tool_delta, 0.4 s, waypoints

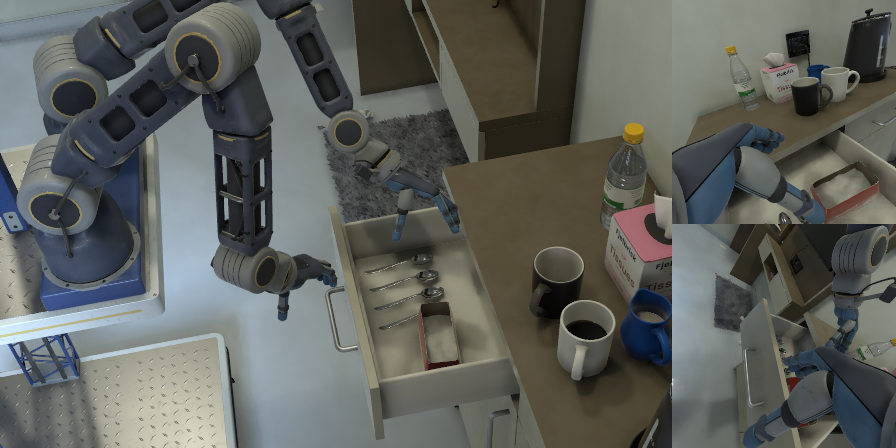R -165 1170 983, 0 100 1, 64 0 76, 81, tips 13 -10 103, 18 89 104, 3 90 105, -11 90 102. L 47 1145 1088, 7 80 -60, -99 1 -10, 81, tips 13 10 103, 18 -89 104, 3 -90 105, -11 -90 103. Camera 1368, -7 71 70, 100 9 0

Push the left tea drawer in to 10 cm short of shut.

R507506555500499492500 L466503449500500500500t500500500i500500500m500500500r500501500
